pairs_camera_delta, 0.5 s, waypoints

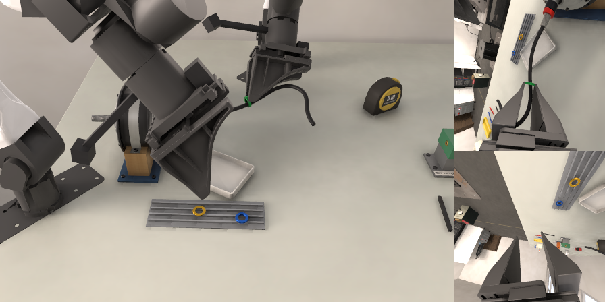R -32 36 497, 63 71 32, -6 -37 93, 43. L 42 -95 726, -11 98 -15, -17 13 98, 19. Camera 491, 0 -76 -65

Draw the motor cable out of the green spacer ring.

R: position x=+58 y=-77 z=+104 rotation rx=+6.8 ry=-14.0 rz=-12.7 | L: position x=+26 y=-28 z=-10 rotation rx=+1.9 ry=+21.9 rz=-6.8 grip=-10
